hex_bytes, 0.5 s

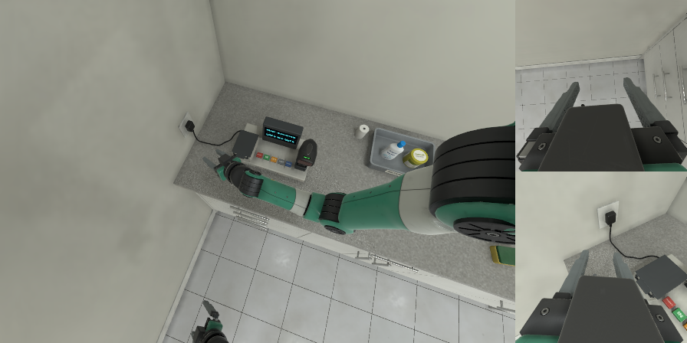R -163 682 325, -60 52 60, 76 14 64, 44. L -187 814 -203, -45 88 15, 32 0 95, 80. Base. Camera 888, 0 93 36, 100 0 0

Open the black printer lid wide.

3D3A218365C95FD811FFF800800800800800800000800800800
